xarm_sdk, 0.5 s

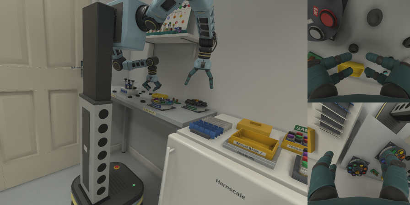R 276 -416 1051, 14 9 -99, -51 86 1, 112, tips 19 -66 131, 19 66 131, -19 66 131, -19 -66 131. L 312 -22 928, 22 13 -97, -51 86 0, 24, tips 19 21 109, 19 -20 109, -19 -20 109, -19 20 109. Base. Camera -476 -832 1130, 69 68 -25, 72 -69 11
right.set_servo_cartesian([275.8, -415.6, 1050.8, 179.6, 9.9, -149.7])
right.set_gripper_position(850)
right.move_thumb(18.6, -65.9, 131.1)
right.move_index(18.6, 65.7, 131.2)
right.move_middle(-18.6, 65.7, 131.2)
right.move_ring(-18.6, -65.7, 131.2)
left.set_servo_cartesian([312.4, -21.9, 927.7, -179.7, 14.7, -149.0])
left.set_gripper_position(186)
left.move_thumb(18.6, 20.6, 109.4)
left.move_index(18.6, -20.0, 109.2)
left.move_middle(-18.6, -19.9, 108.8)
left.move_ring(-18.6, 20.0, 109.0)
base.move(0.0, 0.0, 0.0)

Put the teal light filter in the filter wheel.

right.set_servo_cartesian([275.5, -415.5, 1050.9, 179.6, 9.9, -149.7])
right.move_thumb(18.6, -65.8, 131.2)
left.set_servo_cartesian([363.8, 77.7, 907.8, -180.1, 9.7, -96.3])
left.set_gripper_position(188)
left.move_thumb(18.6, 20.7, 109.4)
left.move_index(18.6, -20.7, 109.2)
left.move_middle(-18.6, -19.4, 109.0)
left.move_ring(-18.6, 20.3, 109.1)
base.move(0.0, 0.1, 0.0)
